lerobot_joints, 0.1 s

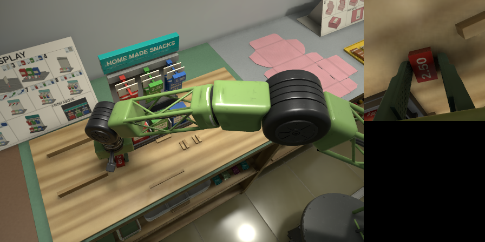R joints -4 64 52 0 64 -117, 1131 68 17, 0 0 -100, 86 51 0, 38. Torso joints 554. Base. Camera 879 393 806, 8 -57 -82, -98 -20 5
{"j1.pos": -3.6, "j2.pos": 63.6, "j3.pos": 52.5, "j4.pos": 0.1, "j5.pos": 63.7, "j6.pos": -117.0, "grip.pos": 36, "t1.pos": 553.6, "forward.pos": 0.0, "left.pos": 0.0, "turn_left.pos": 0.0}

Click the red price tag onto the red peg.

{"j1.pos": -3.6, "j2.pos": 63.6, "j3.pos": 52.5, "j4.pos": 0.1, "j5.pos": 63.7, "j6.pos": -117.0, "grip.pos": 16, "t1.pos": 553.6, "forward.pos": -0.2, "left.pos": -0.1, "turn_left.pos": 0.0}
